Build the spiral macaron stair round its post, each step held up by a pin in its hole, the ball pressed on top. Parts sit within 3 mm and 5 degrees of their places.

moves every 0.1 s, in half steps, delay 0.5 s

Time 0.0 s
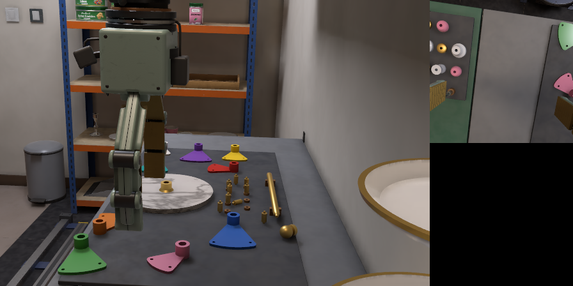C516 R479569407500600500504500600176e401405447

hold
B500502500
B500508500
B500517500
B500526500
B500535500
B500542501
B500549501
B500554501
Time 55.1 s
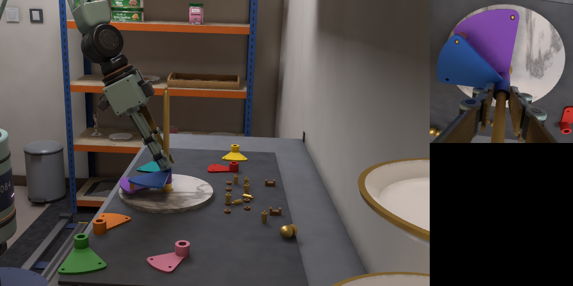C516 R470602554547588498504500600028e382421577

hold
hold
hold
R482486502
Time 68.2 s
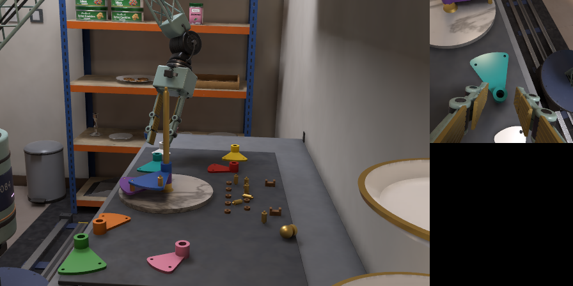C516 R458609627479587454409500542049e410440644

hold
R500500500500500500460
R500500500500500500460
R500500500500500500460
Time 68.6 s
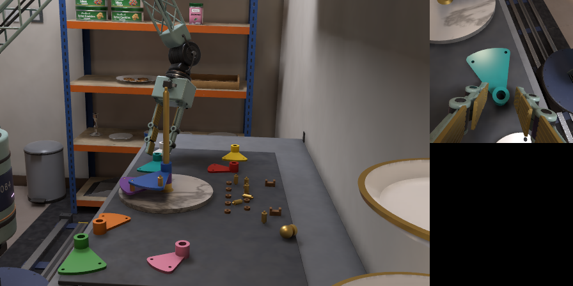C516 R457617625479586454409500542049e415444644

hold
R500500500500500500460
hold
hold
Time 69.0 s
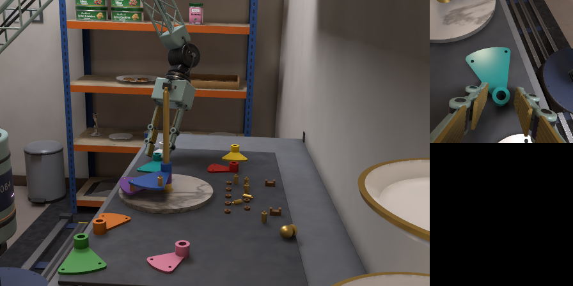C516 R457617625479586454409500542049e415444644

hold
R500478500
R500456500
R500438496500498500500
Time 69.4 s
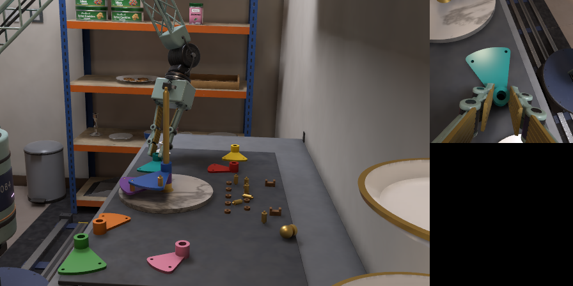C516 R457617625479586454409500542028e415444644

R504434488
R506418476500496502500
R508406468500492502500
R506398462498490500500
R508396462496490500500
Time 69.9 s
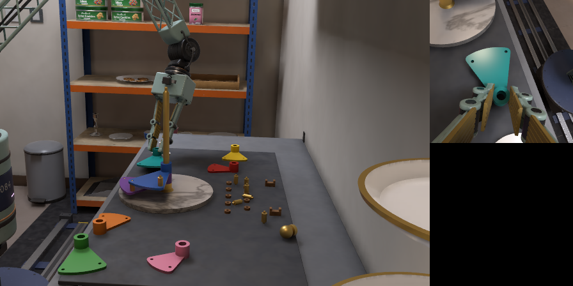C516 R457611625480587455409500541028e412441643

R508396462496490502500
R510398460496490502500
R510398460496490502500
R508398460496490500500
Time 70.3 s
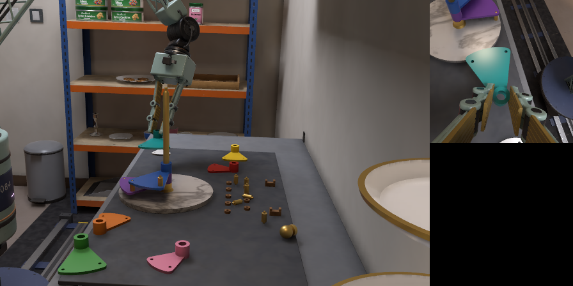C516 R458594620482587455407499537028e402432637

R510398458496490500500
R510402454496490500500
R514410444496490502500
R516416432496488502500
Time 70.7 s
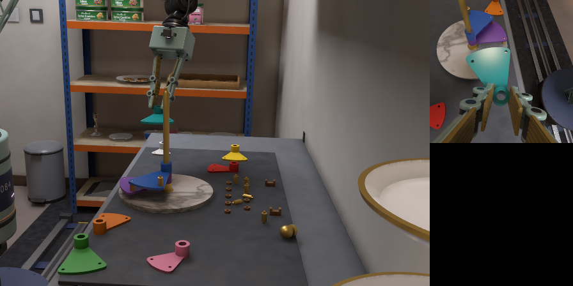C516 R460572611485587454405500530028e388422630

R517432416496488500500
R519448406496488500500
R523470398496488498500
R523486394496488498500
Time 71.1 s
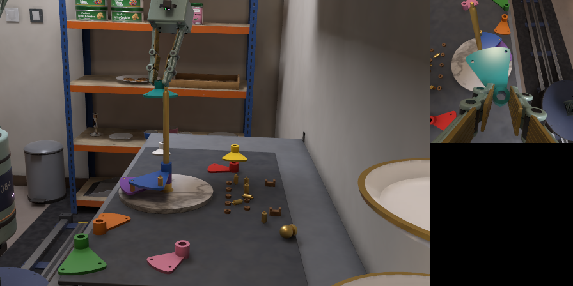C516 R461551603489588453403500523028e374414624

R523502392494488498500
R523512396494488498500
R519514414494490498500
R514512436496492498500
